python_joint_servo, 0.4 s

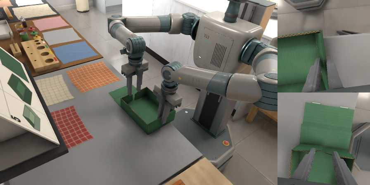R joints 90 31 -83 109 92 -97 -12, 562 -115 852, 1 0 -100, -100 1 -1, 45. L joints 106 29 -107 112 95 -76 80, 563 102 828, 7 0 -100, 1 100 0, 15. Torso joints 549. Base. Camera 1087 563 1549, -49 -60 -64, -79 61 4
right.servo_j([1.574, 0.549, -1.443, 1.899, 1.605, -1.685, -0.210])
right.gripper.move(0.045)
left.servo_j([1.842, 0.505, -1.863, 1.946, 1.659, -1.327, 1.398])
left.gripper.move(0.015)
torso.move(0.549)
base.move(0.000, 0.000, 0.000)

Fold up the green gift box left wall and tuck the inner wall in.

right.servo_j([1.569, 0.549, -1.446, 1.896, 1.603, -1.683, -0.213])
right.gripper.move(0.046)
left.servo_j([1.875, 0.513, -1.920, 2.156, 1.337, -1.291, 1.674])
left.gripper.move(0.010)
torso.move(0.548)
